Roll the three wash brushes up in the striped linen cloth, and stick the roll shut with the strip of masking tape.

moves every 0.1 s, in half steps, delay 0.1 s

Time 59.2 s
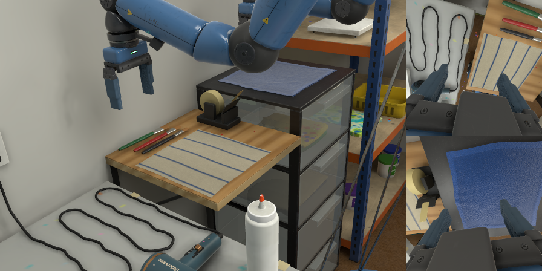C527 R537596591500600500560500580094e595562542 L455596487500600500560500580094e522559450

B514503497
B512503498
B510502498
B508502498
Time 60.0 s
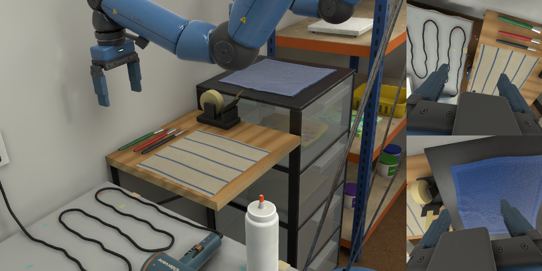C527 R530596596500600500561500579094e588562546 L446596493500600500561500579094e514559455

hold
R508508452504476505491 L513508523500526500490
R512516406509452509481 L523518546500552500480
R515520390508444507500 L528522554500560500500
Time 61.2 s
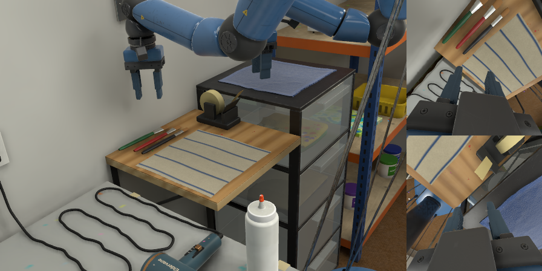C527 R537606544497600502472497596046e611572520 L460607519500600500600500491044e519558465

R514520391498444495490 L526520553503558499490
R512520390497444496500 L528522554503558499500
R512520398498446499500 L525520550500556500500
R508512439497466501500 L516510529500536500500
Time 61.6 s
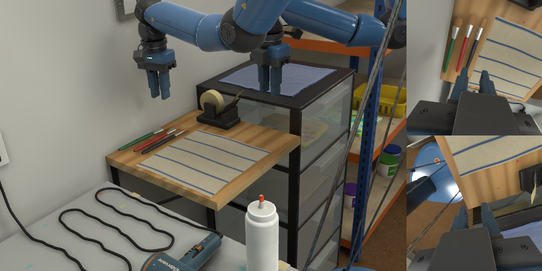C527 R540611517500600501431500572027e616573517 L466613532500600500583500444024e519555471

R503504479 L506502510
hold
hold
hold
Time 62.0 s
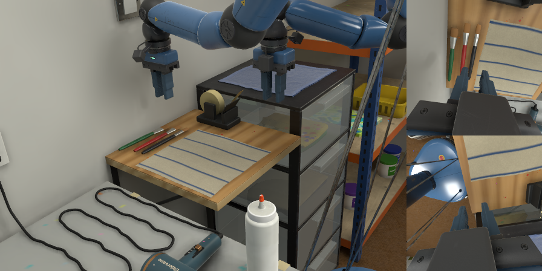C527 R541612512500600500424500565027e618573516 L468614535500600500576500435024e520554474

hold
R500504500 L500504500
R500516500e498516499 L500516500e500516500
R500530500e498534499 L500530500e501534498
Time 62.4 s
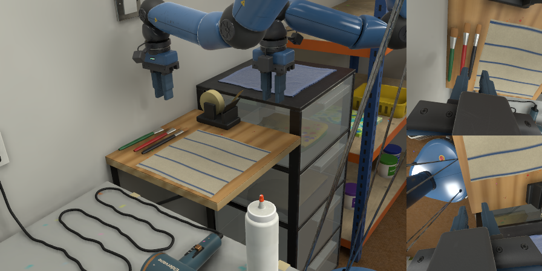C527 R541613512500600500424500565027e618573516 L468615534500600500576500435024e520554474

R500542500e500542500 L500544500e501544498
R500552500e502542501 L500552500e500542500
R500550500e502542501 L500548500e500542500
R500542500e500542500 L500540500e500542500
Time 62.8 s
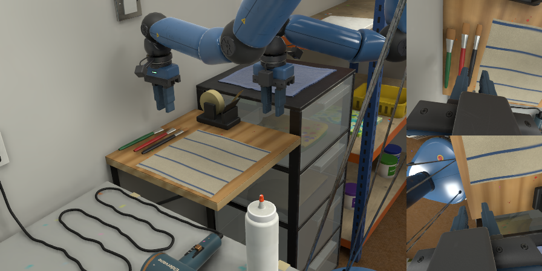C527 R541622512500600500424500565027e618581516 L468624534500600500576500435024e520562474

R500540500e498542499 L500540500e500542500
R500540500e500542500 L500540500e500542500
R500536500e498542499 L500536500e501542498
R500524500e496538500 L500524500e501540498
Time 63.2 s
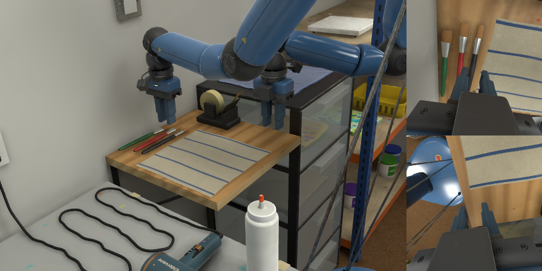C527 R541632512500600500424500565027e618591516 L468634534500600500576500435024e519572474

L501510498
hold
hold
hold
